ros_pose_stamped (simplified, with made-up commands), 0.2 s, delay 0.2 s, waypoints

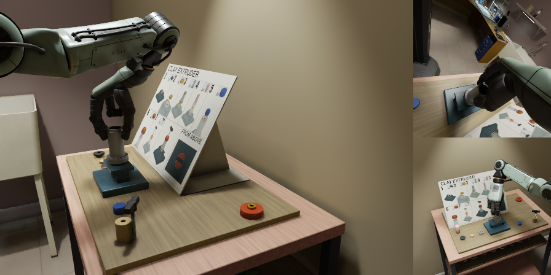R 439 405 149, 0 0 -100, -90 43 0, 31, tips 20 30 149, 31 80 150, 9 80 150, -13 48 80. Camera 544 -419 376, 14 95 -29, 99 -15 -1
pose: {position: {x: 0.4386, y: 0.4053, z: 0.1495}, orientation: {x: -0.532, y: 0.846, z: 0.001, w: 0.002}}
gripper: {position: 0.0313}
thumb: {thumb_x: 0.0196, thumb_y: 0.0295, thumb_z: 0.1486}
index: {index_x: 0.0311, index_y: 0.0798, index_z: 0.1502}
middle: {middle_x: 0.0087, middle_y: 0.0799, middle_z: 0.1498}
ring: {ring_x: -0.0132, ring_y: 0.0480, ring_z: 0.0799}

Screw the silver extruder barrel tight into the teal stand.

pose: {position: {x: 0.4383, y: 0.4053, z: 0.1491}, orientation: {x: -0.510, y: 0.860, z: 0.001, w: 0.002}}
gripper: {position: 0.0288}
thumb: {thumb_x: 0.0196, thumb_y: 0.0297, thumb_z: 0.1485}
index: {index_x: 0.0306, index_y: 0.0763, index_z: 0.1502}
middle: {middle_x: 0.0082, middle_y: 0.0778, middle_z: 0.1498}
ring: {ring_x: -0.0132, ring_y: 0.0480, ring_z: 0.0800}
